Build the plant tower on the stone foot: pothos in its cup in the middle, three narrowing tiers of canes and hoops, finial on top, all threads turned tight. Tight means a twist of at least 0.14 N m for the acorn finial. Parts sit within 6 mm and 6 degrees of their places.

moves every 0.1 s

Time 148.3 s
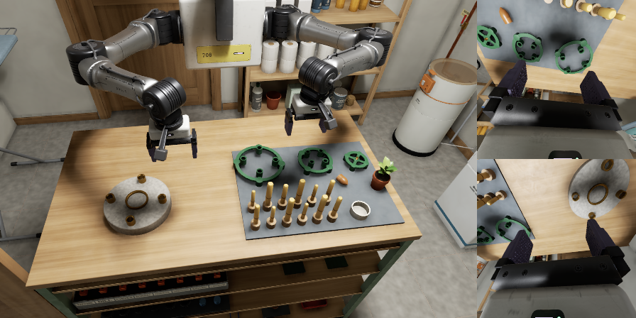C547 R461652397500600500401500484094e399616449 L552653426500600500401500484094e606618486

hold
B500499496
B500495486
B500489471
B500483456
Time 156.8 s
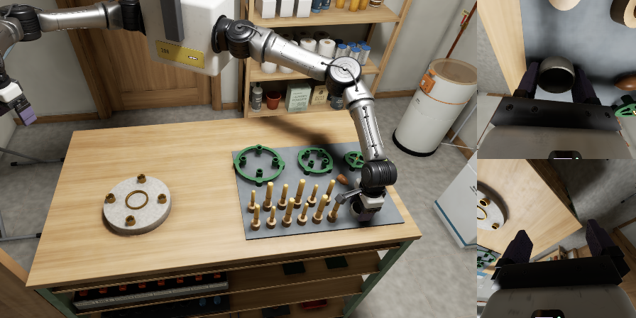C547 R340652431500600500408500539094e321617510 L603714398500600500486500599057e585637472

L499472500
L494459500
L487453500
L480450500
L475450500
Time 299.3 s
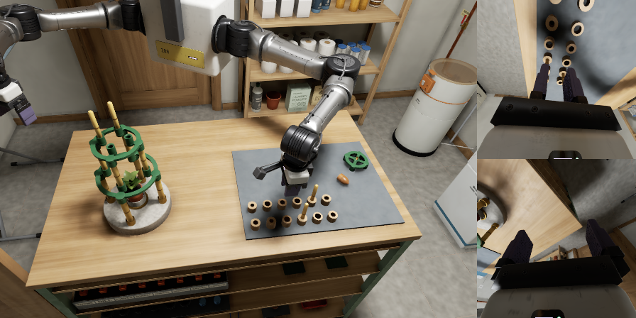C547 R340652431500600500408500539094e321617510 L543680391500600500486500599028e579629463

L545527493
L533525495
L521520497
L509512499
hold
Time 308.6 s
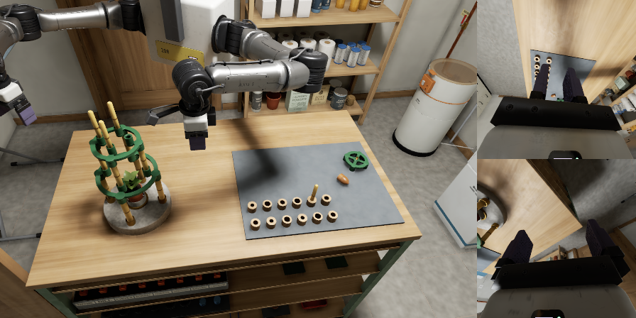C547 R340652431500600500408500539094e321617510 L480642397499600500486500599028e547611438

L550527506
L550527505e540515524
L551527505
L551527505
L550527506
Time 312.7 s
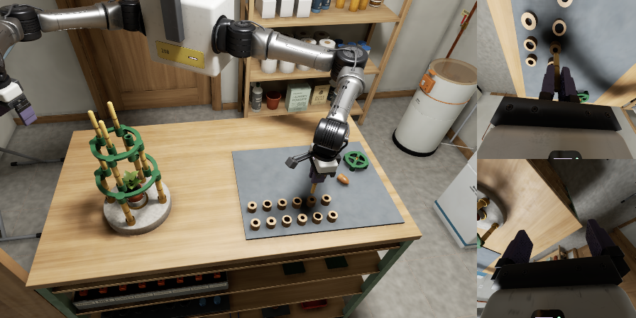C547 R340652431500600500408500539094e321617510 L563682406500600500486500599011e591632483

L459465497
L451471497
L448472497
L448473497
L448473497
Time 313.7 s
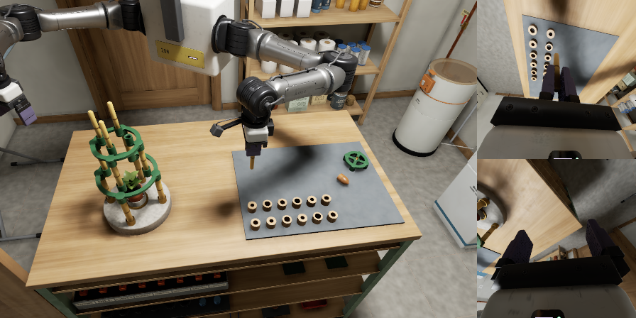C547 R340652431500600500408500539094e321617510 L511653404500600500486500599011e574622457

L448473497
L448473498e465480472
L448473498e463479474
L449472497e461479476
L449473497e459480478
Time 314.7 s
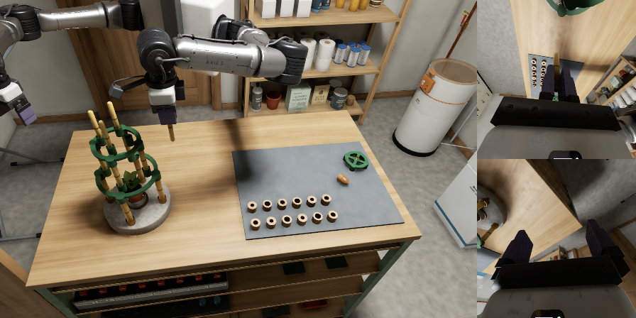C547 R340652431500600500408500539094e321617510 L457625401500600501486499599011e532603434

L448474498e448479495
L448479497e447483497
L450487497e450489499
L461499498
L476508499
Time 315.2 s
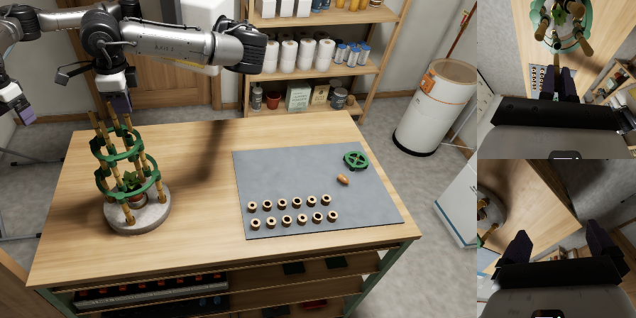C547 R340652431500600500408500539094e321617510 L434618400500600501486500599011e506595432

L490509499
hold
R500500500 L500500500
hold
L500501500
L500507500
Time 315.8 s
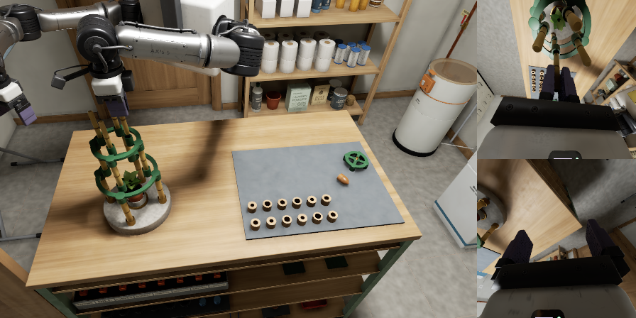C547 R340652431500600500408500539094e321617510 L432620400500600500486500599011e504597432

L499514501
L499518501
L500517500
L500511500
hold
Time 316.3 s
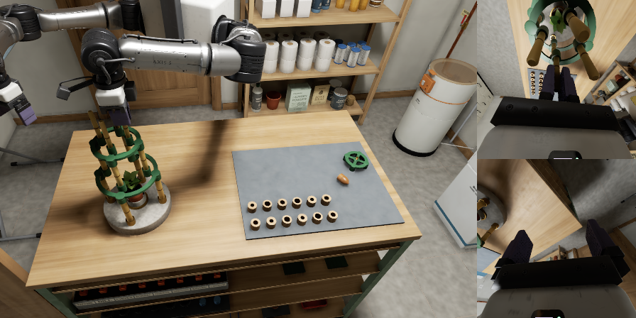C547 R340652431500600500408500539094e321617510 L432627400500600500486500599011e506600430

L500501500
hold
L500501500500500500514
hold
hold
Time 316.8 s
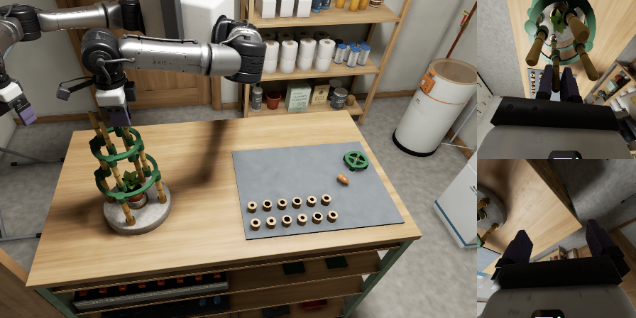C547 R340652431500600500408500539094e321617510 L432627400500600500486500599021e506600430

hold
hold
hold
L500498500
L500486500
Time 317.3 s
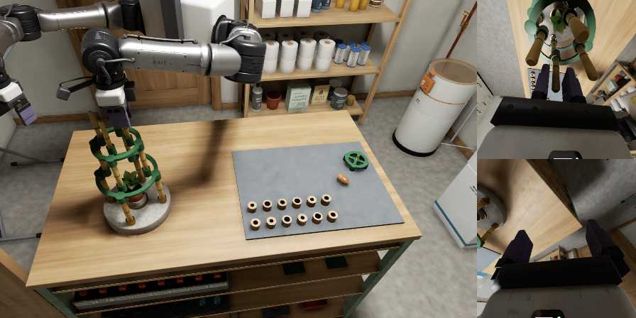C547 R340652431500600500408500539094e321617510 L432627400500600500486500599025e505600430

L501473501
L505469502e500482507
L512475503e509480508
L526485507499499500500e527483508
L540496512500499500540e542493506
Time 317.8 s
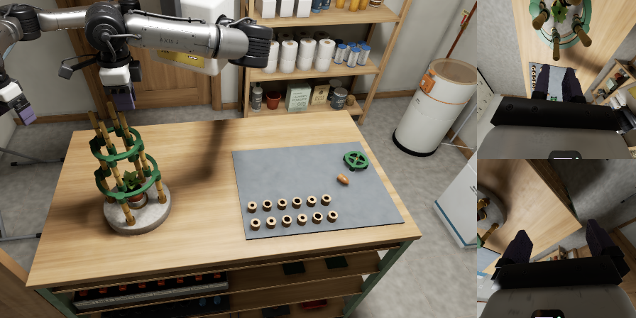C547 R340652431500600500408500539094e321617510 L439615403500600499485501599025e509592433

L548510514500499500540e553506505
L550521515500499500540e555514505
L551526515500499500540e556518507
L551527515501499500540e555519511
L551527515501499500540
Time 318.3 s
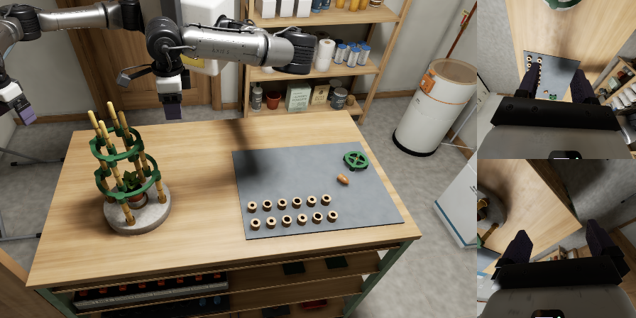C547 R340652431500600500408500539094e321617510 L465626410499600499484501599060e537598437

L551528515501499499539
L551527515500499499500
L551527515500499500500
L551527515500499500500
L551527515501499500500
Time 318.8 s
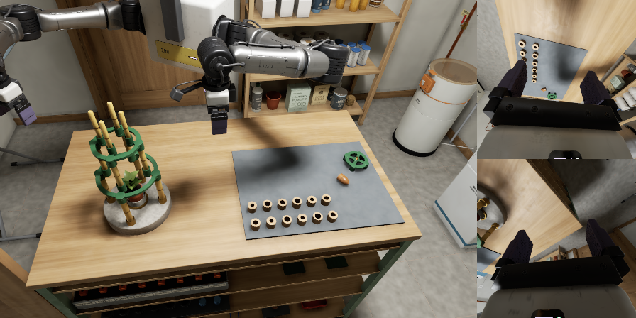C547 R340652431500600500408500539094e321617510 L491640418500600499482501598094e562611448

L551527515
L550526515500499500500
L550526515500498499500
L550526515
L550526515
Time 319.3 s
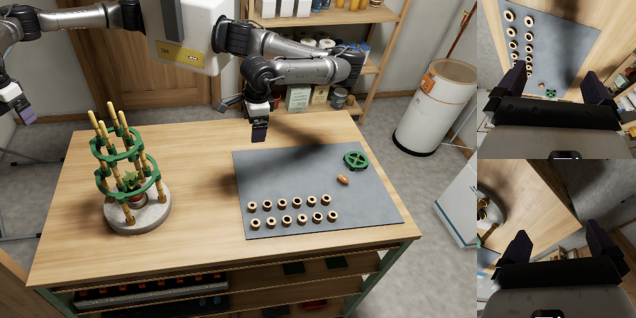C547 R340652431500600500408500539094e321617510 L517653425500600499480501598094e582624467

L551526515500499500500
L551527515
Re500499500 L550527515500499500500e520524549
L550526515
L550526515500499500500
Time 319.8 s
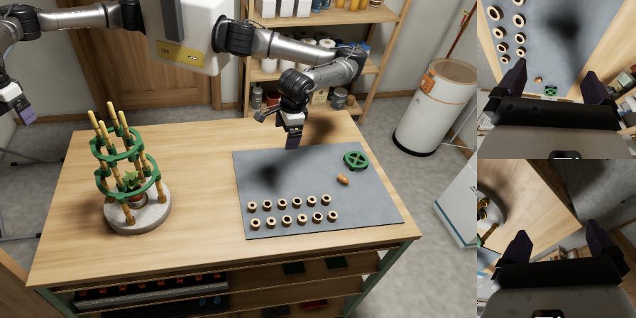C547 R340652431500600500408500539094e321617510 L543667433499600499479501598094e594636492

L551527515
L550526515500499499500e506517545
L550526515500499499500e503514541
L550526515500498500500e501513539
L550526515e500510537
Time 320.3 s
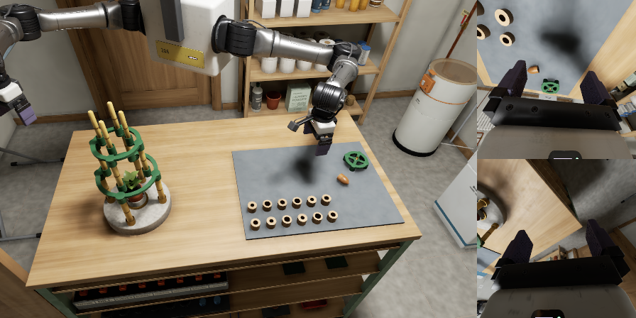C547 R340652431500600500408500539094e321617510 L569681441499600500476500597094e597644515

L551526515e498510532
L550526515500499499500
L550526515
L551527515e497505521
L551527515500499500500e497506517
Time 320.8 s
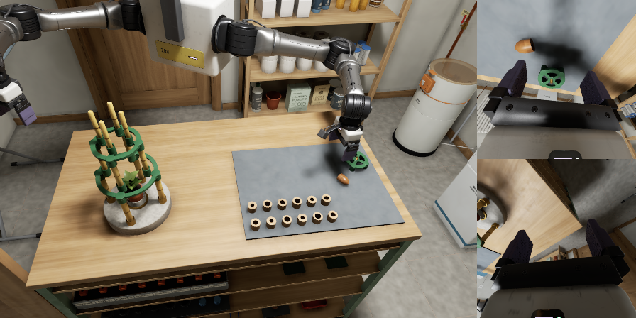C547 R340652431500600500408500539094e321617510 L595695449500600500475500597094e596648530

L549526514499498500500e497506513
L546525513e498504508
L536523510500499499500e498505505
L522519506
L510511502
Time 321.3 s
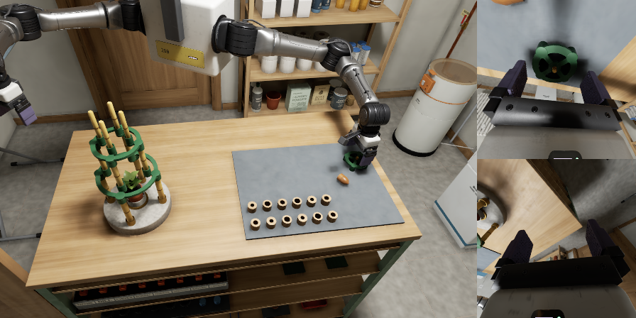C547 R340652431500600500408500539094e321617510 L613706454500600500474500596094e595650533

hold
hold
hold
hold
L500509499
L500519499
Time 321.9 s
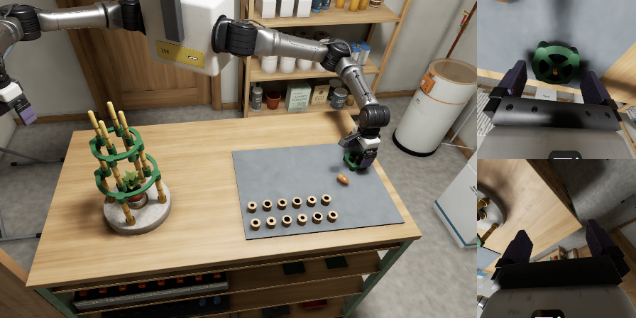C547 R340652431500600500408500539094e321617510 L614709454500600500473500596094e595651533

L500523499
L499519499
L500511499
hold
hold
L500500500500500500460
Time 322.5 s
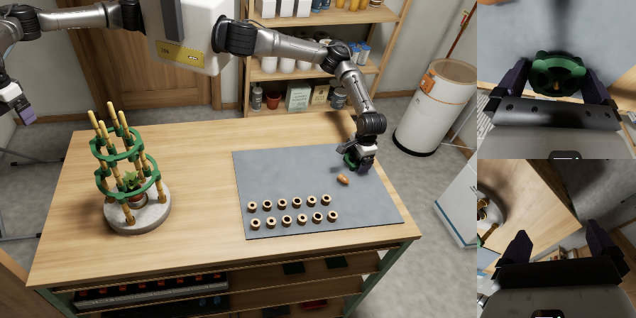C547 R340652431500600500408500539094e321617510 L614715454500600500474500596094e595652531

L500500500500500500460
L500500500500500500460
L500500500
L500500500500500500460
L500500500500500500490
L500500500500500500490
L500500500500500500490
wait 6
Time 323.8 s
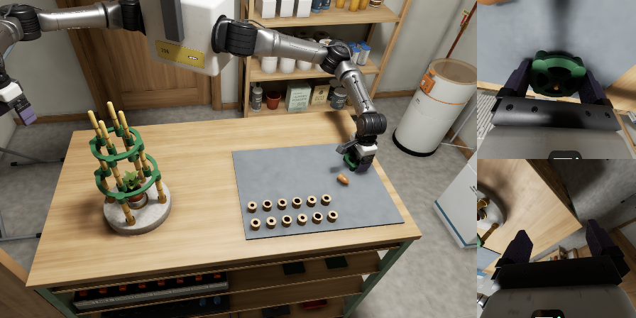C547 R340652431500600500408500539094e321617510 L614715454500600500474500596083e595652531

L497487499e500499502
L492474498500499500500e500497504
L478468494500498500500
L463470489500497500500
L453472486500496500500e502496493
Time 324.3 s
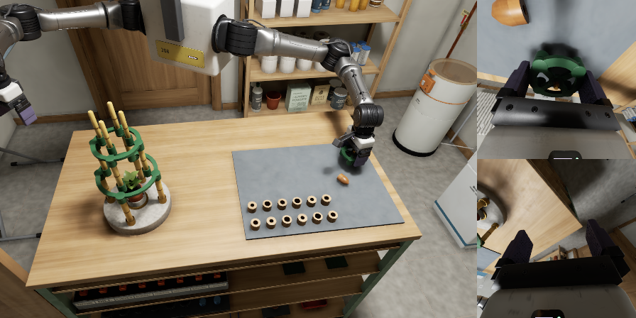C547 R340652431500600500408500539094e321617510 L605704451501600499471501596083e595650532

L450472485500496501500e502498489
L450472486500496501500e502498484
L450472486500496501500e503494481
L449472485500496501500e503494476
L449472485501496500500e503493471
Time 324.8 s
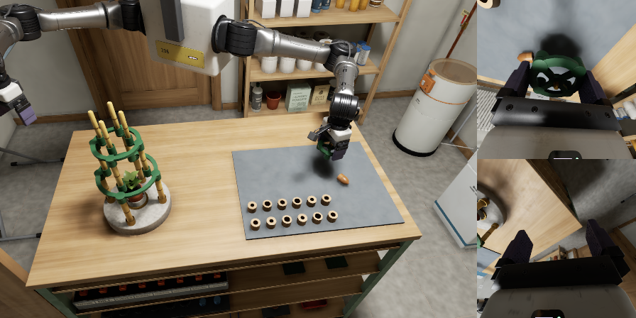C547 R340652431500600500408500539094e321617510 L580690444500600499464501593083e597648524

L450472485501496500500e502493467
L450472485500496501500e500491463
L450472485500496501500e499489461
L450471486500496501500e497487458
L449471485500496500500
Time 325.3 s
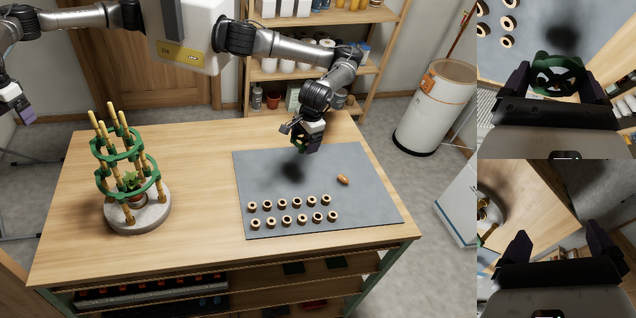C547 R340652431500600500408500539094e321617510 L554675437500600499457501590083e597643506

L449472485500496500500
L450472486500496500500
L450472486500496501500
L450472486500496501500
L450472485500496501500
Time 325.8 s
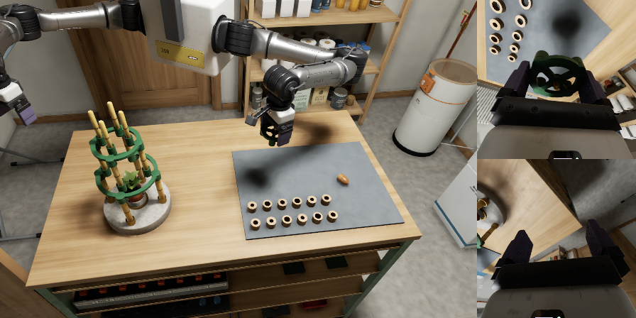C547 R340652431500600500408500539094e321617510 L528661430500600499451501587083e590631480

L451472486500496500500
L450472486500496500500
L450472486500496501500e466469458
L451472485500496501500
L451471485500496500500
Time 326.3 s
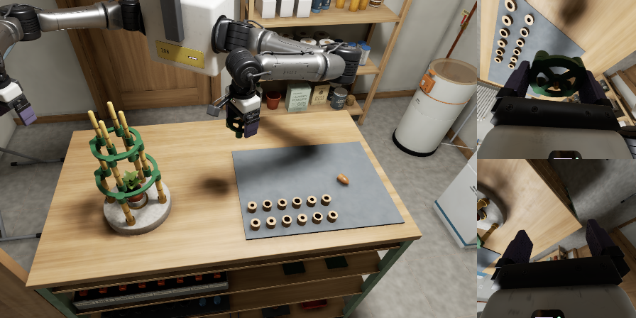C547 R340652431500600500408500539094e321617510 L503646422500600500444500583083e574617458

L450472486500496500500
L449472486500496500500
L450472486500496501500
L451472486500496501500e455473478
L451472486499496500500
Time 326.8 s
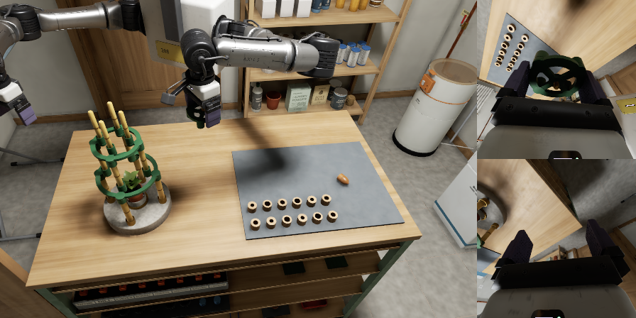C547 R340652431500600500408500539094e321617510 L477632415500600500438500579083e552603443

L450472486499496500500
L450472486500497500500
L451472486500496501500
L450473486499496500500e447480493
L448478486499496500500e444482496
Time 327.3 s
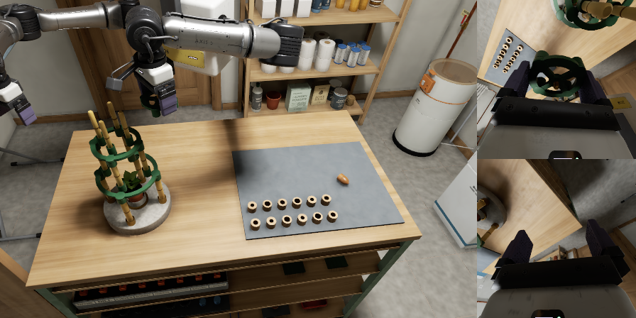C547 R340652431500600500408500539094e321617510 L451617408500600500433500574083e525592436

L446483485499496500500e441486498
L446490484500496501500e441492499
L449496485499496500500
L462504489499497500500
L477509493
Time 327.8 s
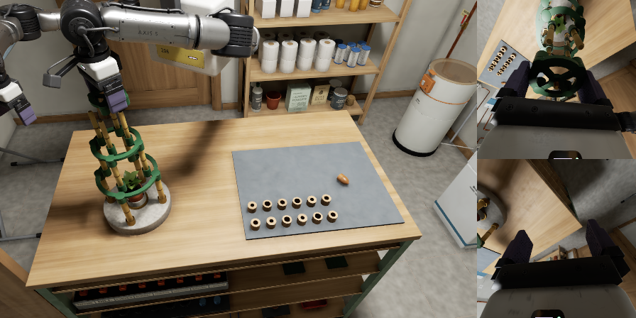C547 R340652431500600500408500539094e321617510 L425613401500600500428500570083e496588436

L491507496
hold
hold
hold
L500505499
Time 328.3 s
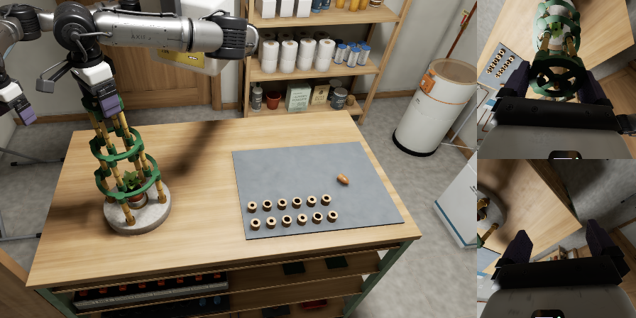C547 R340652431500600500408500539094e321617510 L423614400500600499428500569083e494589436

L500510499
L500513499
L500512500
L500511500
L500509500
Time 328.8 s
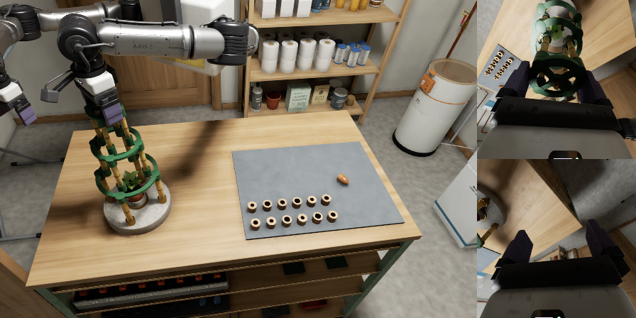C547 R340652431500600500408500539094e321617510 L423620400500600499428500569083e495592434

L500506500
hold
hold
L500501500500500500511
hold
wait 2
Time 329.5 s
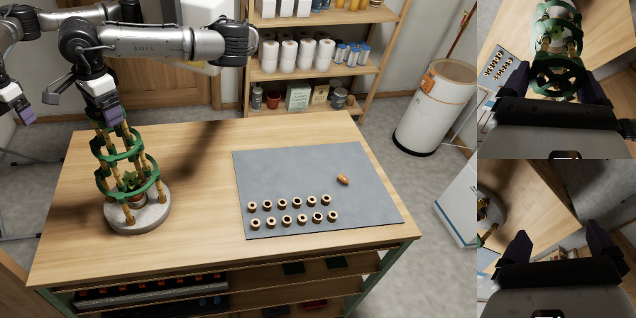C547 R340652431500600500408500539094e321617510 L423621400500600500428500569088e496593434

hold
hold
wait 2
L500486500
L502473501
L509470502501498500500e502484507
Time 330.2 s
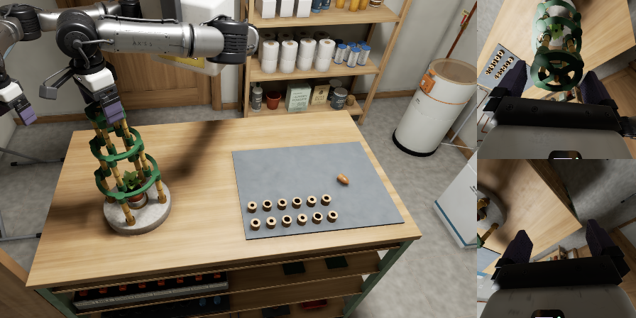C547 R340652431500600500408500539094e321617510 L423616400500600500428500569094e495590435

L521478503502495500500
L538490506503492500500
L550502509503491500460
L556511509504489499460e558506501
L556515510504488499460
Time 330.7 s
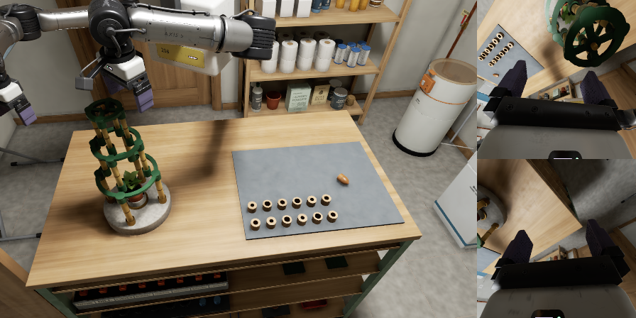C547 R340652431500600500408500539094e321617510 L443613403500600504419497559094e514589436

L554520510505488500500
L553526509505489500460
L552530509505489499467
L550530509504489499500e550519512
L550530509504488500500e548519515
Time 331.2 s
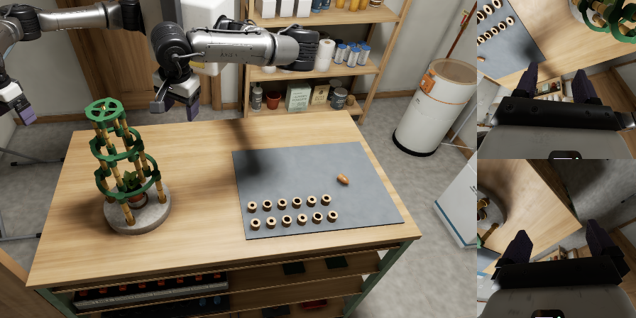C547 R340652431500600500408500539094e321617510 L470625408499599511409494541055e541598439

L550530509504488500500e546521517
L550530509505489499500e544523519
L549530509505489499500
L549529508504489500500
L550530509504489500500
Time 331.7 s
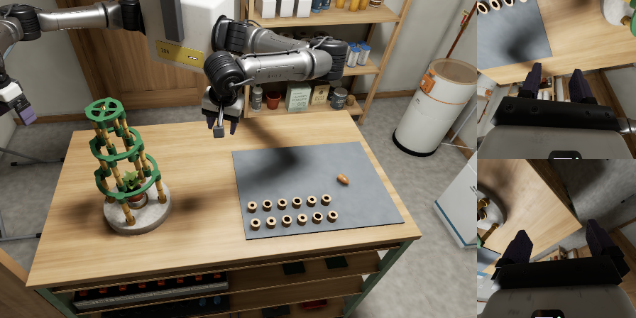C547 R340652431500600500408500539094e321617510 L495641412496598518403492521049e564610449

L550530509504489499500
L550530509504489499500
L549529508504489499500
L549530509504489500500
L550530509504488500500
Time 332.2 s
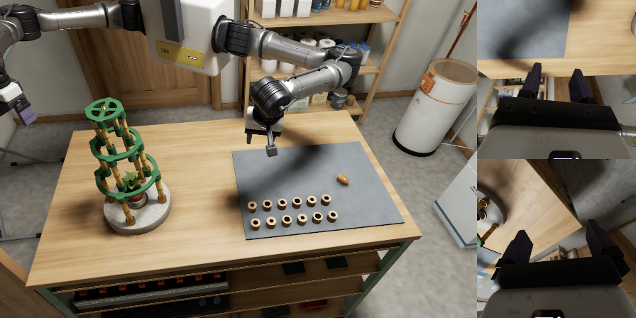C547 R340652431500600500408500539094e321617510 L521656417492597524400492501049e580623464

L550530509504488499500
L549529508504489499500
L549529508504489499500
L550530508504489500500
L550530509504489500500
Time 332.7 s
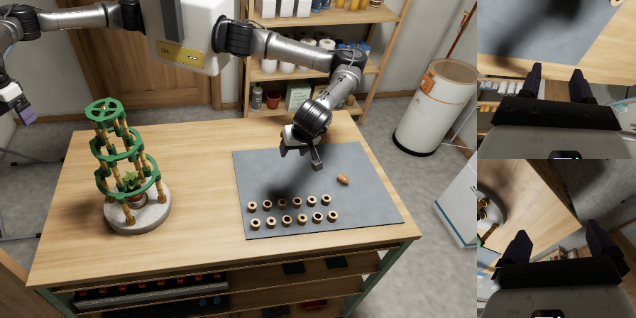C547 R340652431500600500408500539094e321617510 L546672421487595529402493480049e590632480

L549530509504489499500e509513525
L549530508504488499500e507513521
L549529508504488499500e506510519
L550529508504489499500e504507514
L550530509504489499500
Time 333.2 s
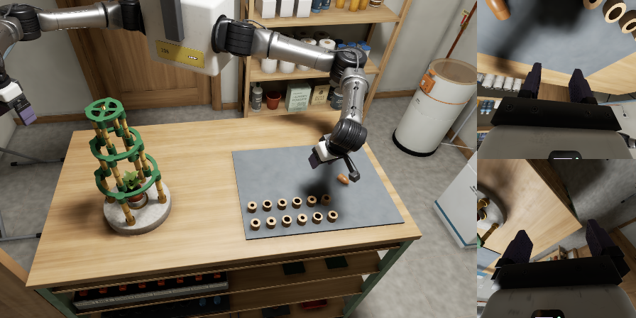C547 R340652431500600500408500539094e321617510 L572687426482593533408496460049e594638491

L549530508504489500500
L549530508504489499500
L546528508503489499500
L535525506502492499500
L521520503501495499500
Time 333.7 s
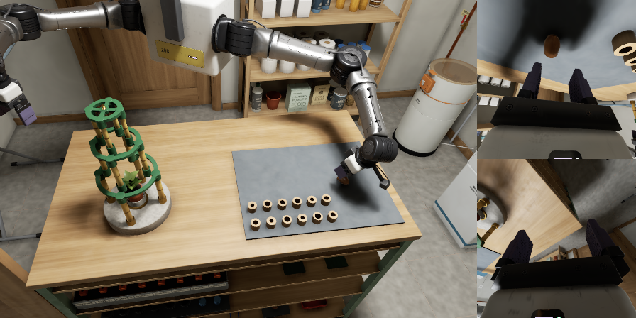C547 R340652431500600500408500539094e321617510 L595702430475591535418499443049e594638492

L509512500
hold
hold
L500500500
hold
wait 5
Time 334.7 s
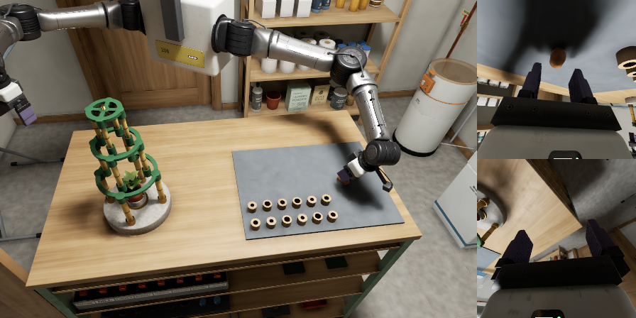C547 R340652431500600500408500539094e321617510 L598705430476591534419500442049e594637490

L499511502
L498521503500501500500
L497525504e498494490
L497522503500502501500e497493489
L499514502
